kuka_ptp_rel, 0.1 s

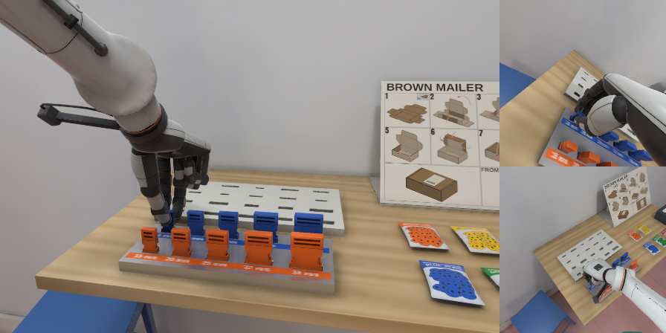R joints 21 -4 129 28 19 -47, 563 -131 57, 8 -1 -100, 99 -12 8, 4, tips 22 53 176, 34 78 177, 10 78 178, -14 61 79, -31 60 72. Torso joints 346. Base. Camera 3 -318 318, 95 7 -30, 7 -100 -1

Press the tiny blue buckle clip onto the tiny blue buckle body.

PTP_REL {A1 0.00, A2 -0.28, A3 -0.15, A4 -0.81, A5 0.42, A6 0.63}
GRIP(0.0)
SET_thumb({thumb_x -1.0, thumb_y -12.1, thumb_z 4.0})
SET_index({index_x 1.4, index_y 6.0, index_z 2.0})
SET_middle({middle_x 0.9, middle_y 6.0, middle_z 2.5})
